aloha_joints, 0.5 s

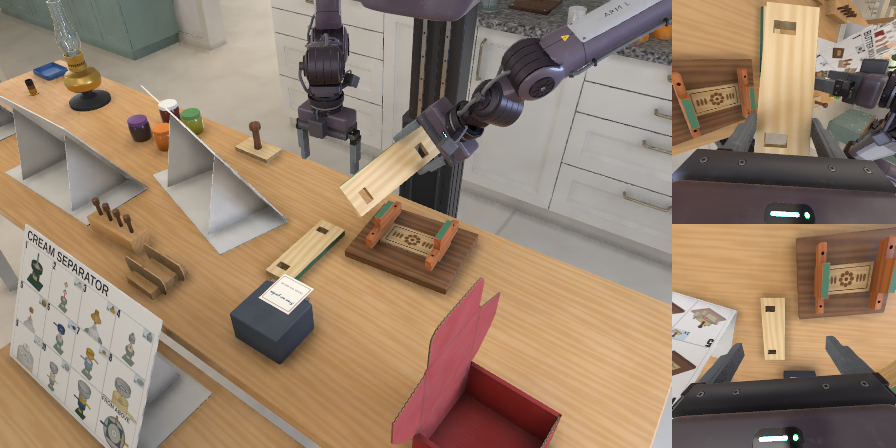R joints -3 2 -31 113 0 -110 30, 372 -46 1040, 0 0 -100, 0 100 0, 110. L joints 86 73 -118 122 -34 18 -49, 339 126 1090, -6 -71 -70, -5 -70 71, 70. Torso joints 946. Base. Camera 1160 473 1666, -64 -41 -65, -51 86 -4
[1.495, 1.275, -2.052, 2.137, -0.592, 0.308, -0.856, 0.63, -0.047, 0.031, -0.536, 1.974, 0.007, -1.918, 0.530, 1.00, 0.946, 0.000, 0.000, 0.000]

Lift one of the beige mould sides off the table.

[1.295, 0.641, -2.056, 1.414, -0.444, 0.916, -1.208, 0.54, -0.051, 0.035, -0.540, 1.978, 0.007, -1.916, 0.534, 1.00, 0.947, 0.000, 0.000, 0.000]
